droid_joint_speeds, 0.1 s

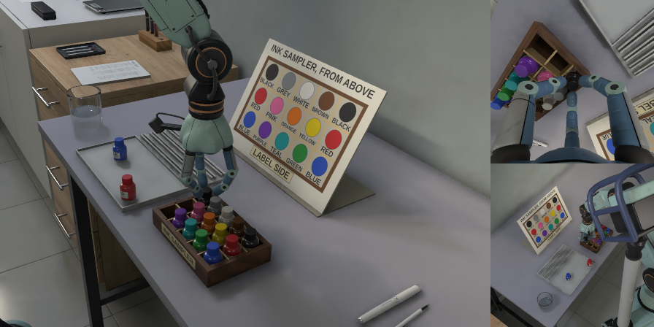R joints -8 42 97 -2 34 -34, 503 78 816, 1 0 -100, 72 70 0, 23, tips 0 -19 146, 18 10 146, -17 9 146. Torso joints 274. Base. Camera 479 -731 1343, 10 86 -51, 100 -9 4

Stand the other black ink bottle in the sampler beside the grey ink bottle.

[-0.10, -0.28, 0.35, -0.03, -0.06, 0.12, 0.75, 0.000, 0.000, 0.000, 0.000, 0.000, 0.000, 0.000, 0.000, 0.000, 0.000, 0.000, 0.000, 0.00]
